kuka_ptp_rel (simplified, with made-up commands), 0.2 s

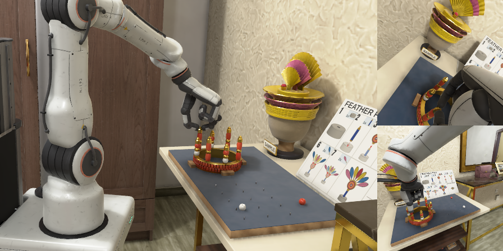R joints -63 -7 121 -52 54 56, 361 401 125, 0 1 -100, 97 25 0, 0, tips 24 50 155, 26 79 157, 9 63 90, -14 60 80, -31 59 73. Torso joints 367. Camera 378 -963 527, -4 96 -27, 100 6 6

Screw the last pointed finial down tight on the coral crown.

SET_thumb({thumb_x -1.1, thumb_y -2.9, thumb_z 1.1})
SET_index({index_x -0.7, index_y 1.9, index_z 1.7})
SET_middle({middle_x 0.0, middle_y -0.1, middle_z 2.0})
SET_ring({ring_x 0.3, ring_y -0.5, ring_z 1.1})
SET_little({little_x -0.7, little_y 0.0, little_z 1.2})
